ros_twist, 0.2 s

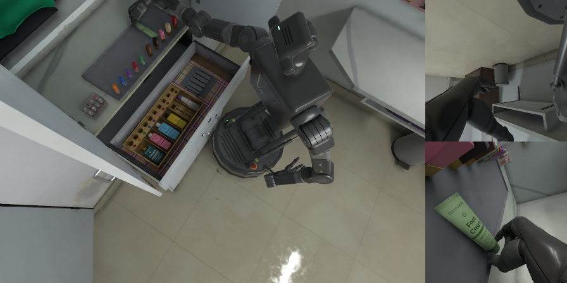R 414 -790 744, 34 -36 -87, 84 52 11, 11, tips 15 28 124, 16 66 125, 7 44 64, -10 41 57, -22 41 52. L -105 310 497, -92 -21 34, 40 -46 79, 96, tips 15 12 123, 21 -106 124, 4 -106 125, -13 -107 122, -28 -104 102. Base. Camera 574 274 1815, -20 -23 -95, -88 47 7

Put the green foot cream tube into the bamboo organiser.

right_twist: {linear: {x: -0.001, y: 0.000, z: 0.003}, angular: {x: 0.00, y: 0.00, z: 0.00}}
right_gripper: {position: 0.000}
right_thumb: {thumb_x: 0.000, thumb_y: 0.000, thumb_z: 0.000}
right_index: {index_x: 0.000, index_y: 0.000, index_z: 0.000}
right_middle: {middle_x: 0.000, middle_y: 0.005, middle_z: -0.002}
right_ring: {ring_x: -0.004, ring_y: 0.005, ring_z: -0.007}
right_little: {little_x: 0.000, little_y: 0.000, little_z: 0.000}
left_twist: {linear: {x: 0.000, y: 0.000, z: 0.000}, angular: {x: 0.00, y: 0.00, z: 0.00}}
left_gripper: {position: 0.096}
left_thumb: {thumb_x: 0.000, thumb_y: 0.000, thumb_z: 0.000}
left_index: {index_x: 0.000, index_y: 0.000, index_z: 0.000}
left_middle: {middle_x: 0.000, middle_y: 0.000, middle_z: 0.000}
left_ring: {ring_x: 0.000, ring_y: 0.000, ring_z: 0.000}
left_little: {little_x: 0.000, little_y: 0.000, little_z: 0.000}
cmd_vel: {linear: {x: 0.000, y: 0.000}, angular: {z: 0.00}}
